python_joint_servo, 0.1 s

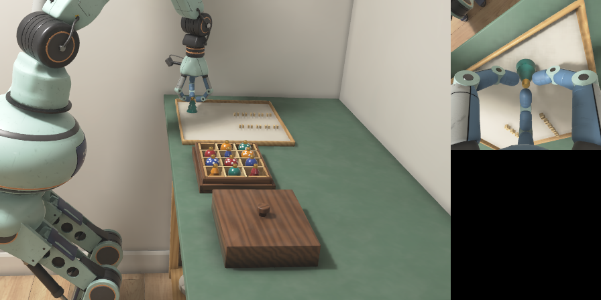R joints -38 33 103 -11 36 16, 365 311 44, 0 0 -100, 86 50 0, 21, tips 0 -19 132, 16 9 133, -16 9 132. Torso joints 204. Base. Camera 186 -1569 660, 14 91 -38, 99 -13 7
arm.servo_j([-0.665, 0.579, 1.798, -0.189, 0.631, 0.283])
arm.gripper.move(0.021)
arm.move_thumb(0.000, -0.019, 0.132)
arm.move_index(0.016, 0.009, 0.133)
arm.move_middle(-0.016, 0.009, 0.132)
torso.move(0.204)
base.move(0.000, 0.000, 0.000)

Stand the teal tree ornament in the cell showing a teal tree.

arm.servo_j([-0.665, 0.578, 1.801, -0.189, 0.628, 0.283])
arm.gripper.move(0.019)
arm.move_thumb(0.000, -0.016, 0.133)
arm.move_index(0.014, 0.008, 0.133)
arm.move_middle(-0.014, 0.008, 0.133)
